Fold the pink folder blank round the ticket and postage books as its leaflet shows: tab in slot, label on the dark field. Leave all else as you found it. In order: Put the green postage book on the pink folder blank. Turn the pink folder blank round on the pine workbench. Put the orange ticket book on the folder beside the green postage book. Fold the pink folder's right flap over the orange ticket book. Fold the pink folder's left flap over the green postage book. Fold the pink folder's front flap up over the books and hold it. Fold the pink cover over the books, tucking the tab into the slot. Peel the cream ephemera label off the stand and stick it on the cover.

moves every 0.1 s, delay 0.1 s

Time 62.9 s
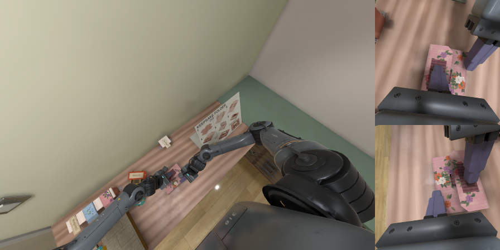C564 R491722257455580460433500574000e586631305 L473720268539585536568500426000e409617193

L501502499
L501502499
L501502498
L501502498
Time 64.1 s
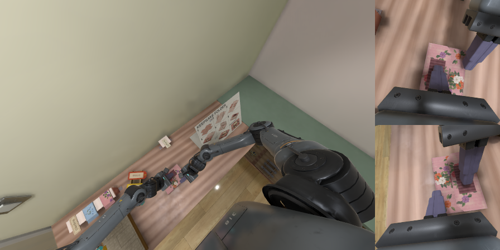C564 R491722257455580460433500574000e586631305 L474722266539585536568501426000e410619192

hold
hold
R503507499 L499496502499499500500
R503506499 L497487505499496500540
L496480511501490500540
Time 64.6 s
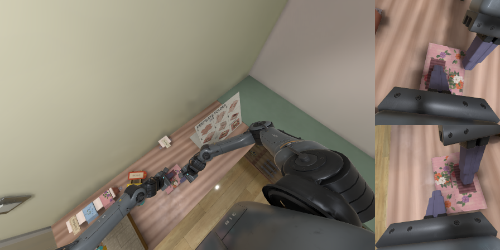C564 R491722257455580460433500574000e586631305 L474721266539585536568500427000e410618192

L496481512501485500540
L497483513501482500540
L498484515501482500540
L498485516501482500540
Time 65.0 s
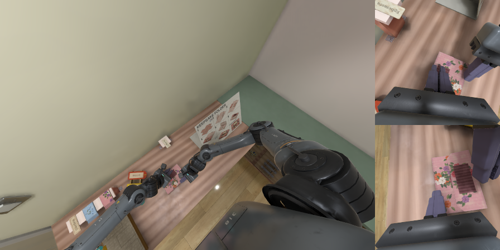C564 R491722257456580461433500574000e586631305 L472712272529584545584501445015e409617189

L498486516501482500528
L498487516501482500500
L498487517501482500500
L498488517500482500500
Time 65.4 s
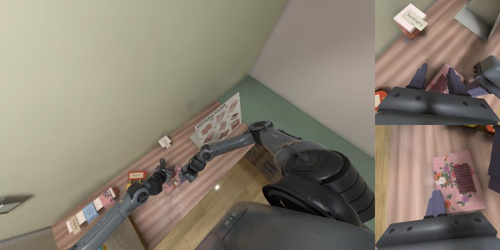C564 R491722257456580461433500574000e586631305 L471706280516584552595501470050e410620189

L498489518500482500500
L498491519501482500500
L497493519501482500500
L497495519501482500500
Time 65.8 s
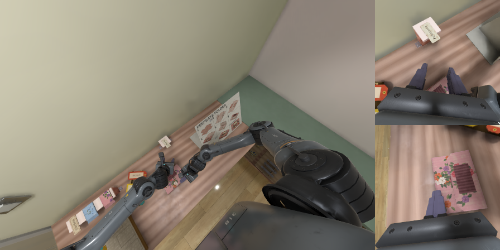C564 R491722257456580461433500574000e586631305 L470701288501583555600501497050e415623193

L498496520501482501500
L498498520501482501500
L498499520501483500500
L497499520501482500500
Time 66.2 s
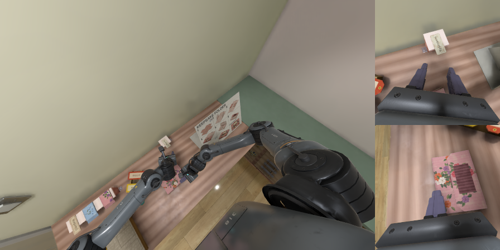C564 R491722257456580461433500574000e586631305 L469700297485583554597501525050e422628199

L497500519500482500500
L498500519500482500500
L498500519501482500500
L498500519501482500500
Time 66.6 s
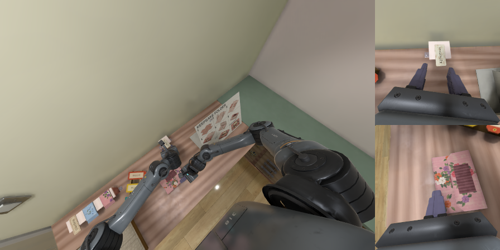C564 R491722257456580461433500574000e586631305 L467700306471582549586501550050e432632206

L498500517501484500500
L499500510501490500500
hold
hold
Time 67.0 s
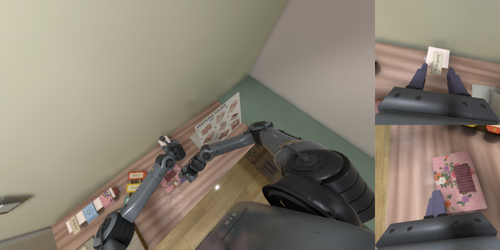C564 R491722257456580461433500574000e586631305 L466700311462582543575500566050e441632213

hold
L499506502
L497512503
L497513503
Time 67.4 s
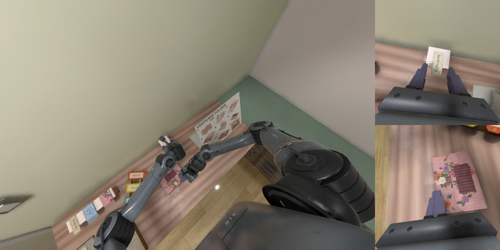C564 R491722257456580461433500574000e586631305 L466702312462582543575500566050e441632214

L498510503
L499509503
L498508502
L499505500
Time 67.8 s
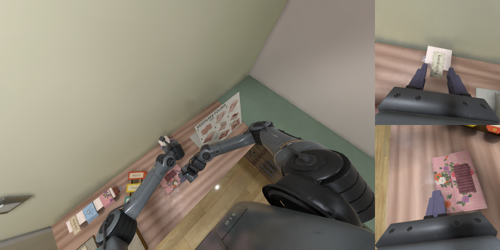C564 R491722257456580461433500574000e586631305 L465706313462582543575500566050e443632216

hold
L500501500
L500501500500500500479
hold
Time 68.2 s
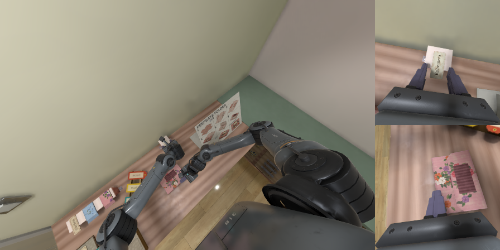C564 R491722257456580461433500574000e586631305 L464707314462582543575500566050e443632216

hold
hold
hold
hold
hold
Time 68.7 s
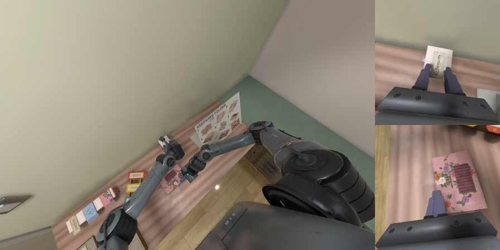C564 R491722257456580461433500574000e586631305 L465707314462582543575500566032e443632216

hold
L500500499500500500497
hold
hold
L500496499
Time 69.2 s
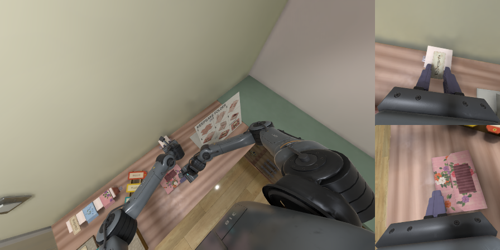C564 R491722257456580461433500574000e586631305 L465707313462582544575500566032e443632216

L500491498499501500500
L500489494499503500500
L501490490500506500500
L501492485500511500500
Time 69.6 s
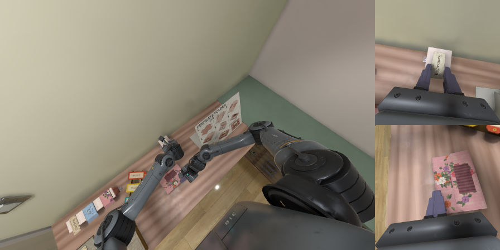C564 R491722257456580461433500574000e586631305 L465704312463582544577500564032e441632214

L501495482500515500500
L501498481500517500500
L502499480500518500500
L502500480500518500500
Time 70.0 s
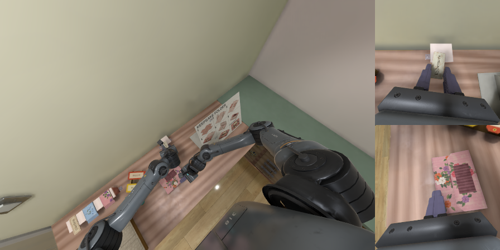C564 R491722257456580461433500574000e586631305 L465701306471582550587500550032e431630207

L502501479500518500500e477491482
L502502480500518500500
L502503479500518500500
L502504479500518499500
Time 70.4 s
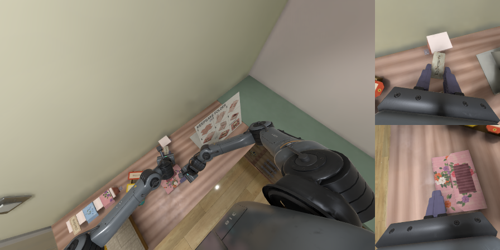C564 R491722257456580461433500574000e586631305 L466701296487582556598501521032e420626199

L502505479499518499500
L502506480499518500500
L502507480500517500500
L502509480500517500500
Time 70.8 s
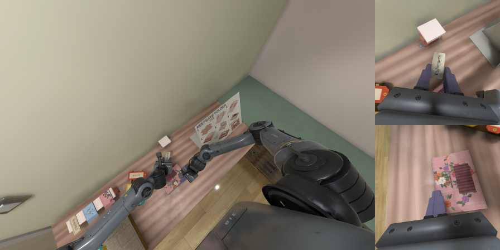C564 R491722257456580461433500574000e586631305 L467703287504582557600500493032e412621193

L502509480500518500500
L502510481500518500500
L501511480500518500500
L502511480500518499500
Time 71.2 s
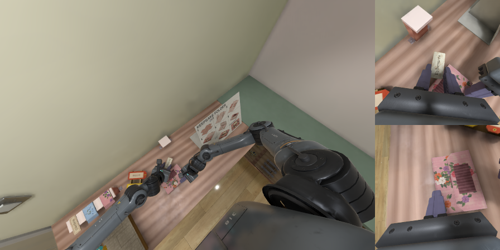C564 R491722257456580461433500574000e586631305 L468707279517582555595501470032e408617189

L502511480500518499500
L502510481500518500500
L501511480499517500500
L501511480499517500500
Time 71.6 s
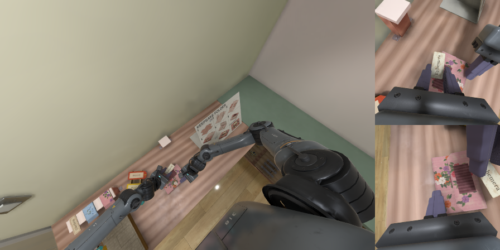C564 R491722257456580461433500574000e586631305 L469712270533582547582501442032e405614187

L501510481500516500500
L500506489500510500500
L501502495
hold
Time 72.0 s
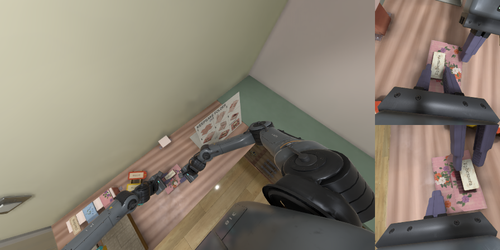C564 R491722257456580461433500574000e586631305 L469716262542582539567500426032e404612187

hold
hold
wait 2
L501501501
hold
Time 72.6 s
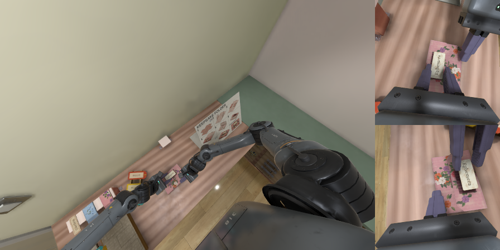C564 R491722257456580461433500574000e586631305 L469716262542582538567500426032e404612187

hold
hold
L499506499499500502500
L499513499498501503500
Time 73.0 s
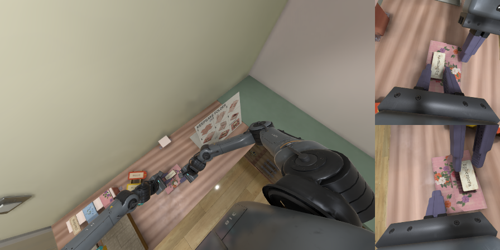C564 R491722257456580461433500574000e586631305 L469716263542582538567500426032e405612188

L500513499497501503500
L500509499498500502509
L500505499
hold
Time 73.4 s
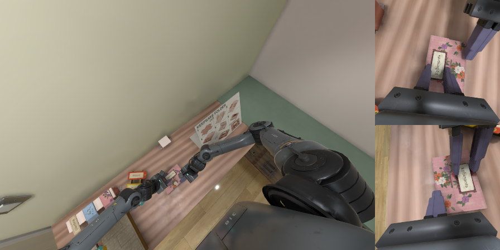C564 R491722257456580461433500574000e586631305 L469721262539585536567500426032e406614191

hold
L500500499
hold
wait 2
L501494500502500498500
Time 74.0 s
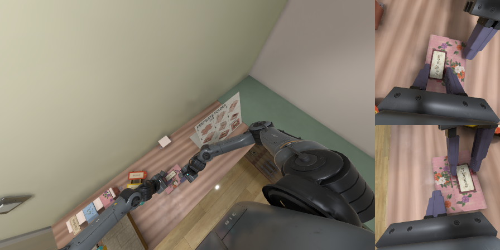C564 R491722257456580461433500574000e586631305 L469721262539585536567500426041e407614190

L502489501503500496460
L505490504502500497500
L510494509
L514497511
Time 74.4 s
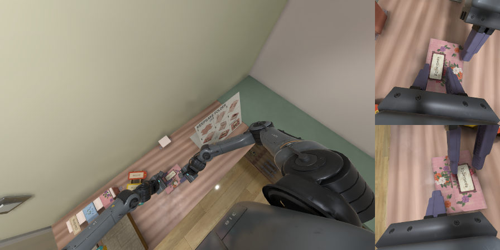C564 R491722257456580461433500574000e586631305 L470718263542583538567500426041e406613189

L514500512
L513503511
L512505510
L509507507
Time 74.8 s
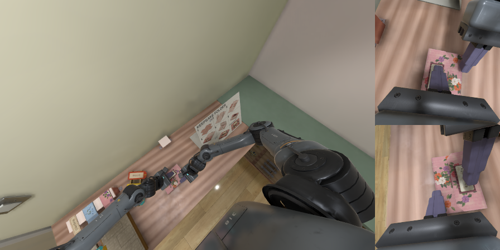C564 R491722257456580461433500574000e586631305 L476718268542582538567500426000e409616194

L505508503
L502508500
L500508500
L500505500
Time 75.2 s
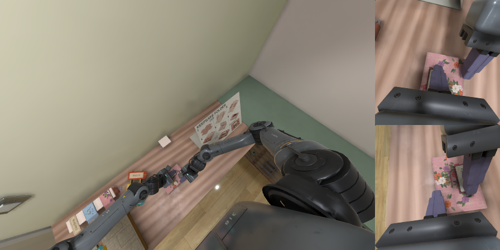C564 R491722257455580461433500574000e586631305 L478721270542582538567500425000e411618197

hold
L500501499
L499497499
L496495496
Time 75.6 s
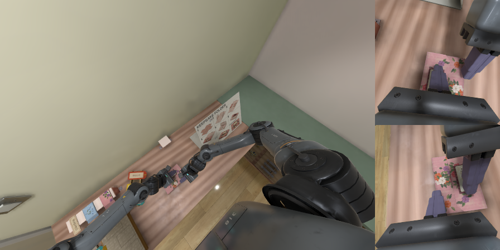C564 R491722257455580461433500574000e586631305 L478721270542582538567500425000e411618196

L492495493
L490500491
L492503492
L496506495
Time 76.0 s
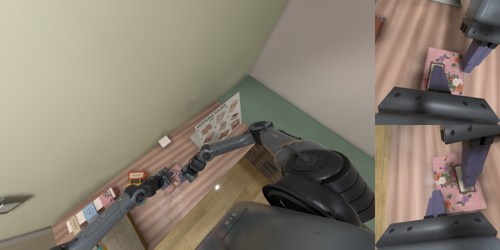C564 R491722257456580461433500574000e586631305 L475720268542582538567500426000e409616194

L498507498
L500505499
hold
L500500499
L499496498
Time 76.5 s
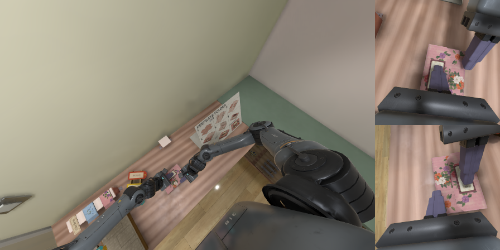C564 R491722257456580461433499574000e586631305 L474721267543582538567500425000e409617193

L495494495
L492495493
L491500491
L491504492
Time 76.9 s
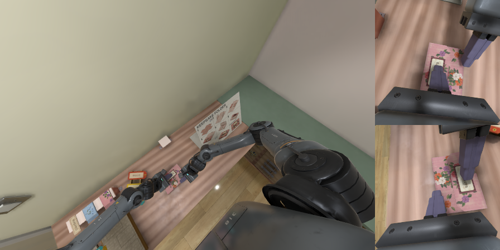C564 R491722257456580461433499574000e586631305 L472720265542582538567500426000e407615191

L494506495
L498507498
L501505500
hold
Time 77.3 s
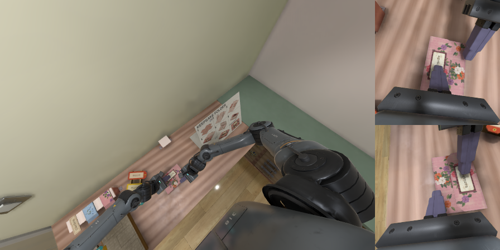C564 R491722257456580461433499574000e586631305 L470721263542582538567500425000e407615189

L501500499
L501496499
hold
hold
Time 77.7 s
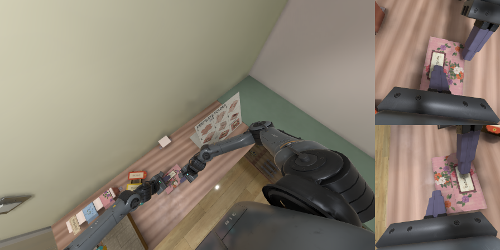C564 R491722257456580461433499574000e586631305 L470720262542582538567500426000e406615189

hold
R503501499 L499488498500494500540
R504494499500500499540 L496477494500489500540
R503484501500501500540 L489476484500486500540
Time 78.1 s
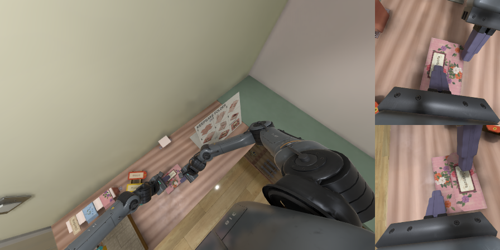C564 R491722257456581461433500574000e586631305 L469717262540582540571500430000e405614187

R504477505500504500540 L485481476501484500540
R509479512500510499540 L483486470500483500540
R514484518500515499540 L483489468500483499540
R515487522500517500540 L484492473500486500540
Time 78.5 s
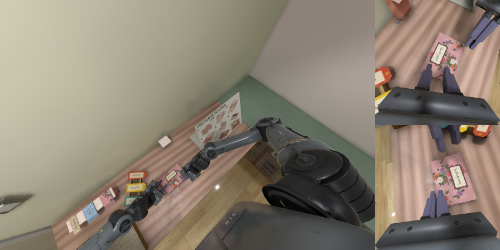C564 R494713261453581466442500581013e592627307 L463709251529582549586500449037e401610171

R515488522500518500540 L487494478500489500527
R515489523501518499535 L493497488501493500500
R513490520501516499500
R508494512500509500500 L500500500500500500500
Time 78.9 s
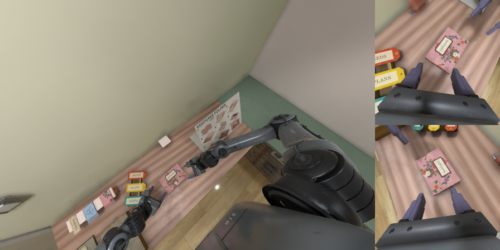C564 R501707271446582480465500594070e604620308 L458706243522582553592500462071e400607158

hold
hold
R500501500
hold
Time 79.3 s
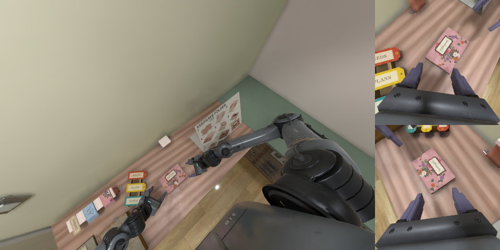C564 R502706273445582483470500595070e607618308 L458706243522582553592500461071e400607158

hold
hold
hold
hold
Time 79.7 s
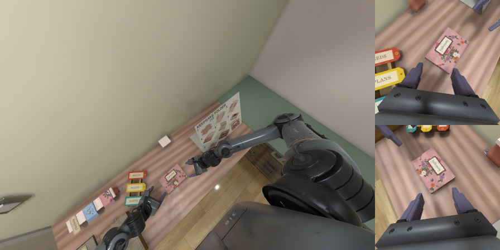C564 R502707273445582483470500595070e607618308 L458706243522582553592500461071e400607158

hold
hold
hold
hold
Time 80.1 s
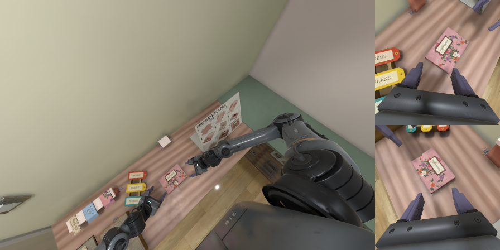C564 R502707273445582483470500595070e607618308 L458706243522582553592500461071e400607158

done
